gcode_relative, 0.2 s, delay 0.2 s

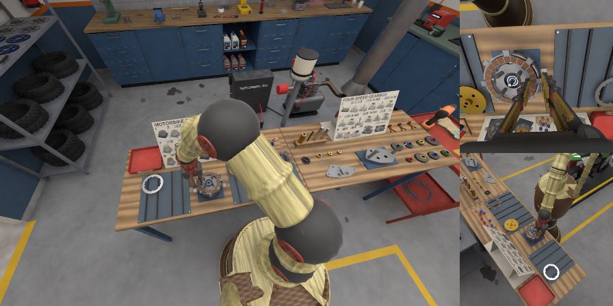R 442 279 89, 0 0 -100, 1 100 0, 25. Base. Camera 46 181 925, 55 -11 -83, -20 -98 0

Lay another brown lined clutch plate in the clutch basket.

G91 G1 X-0.4 Y0.2 Z-1.0 A0.0 B0.0 C0.0 S19.5
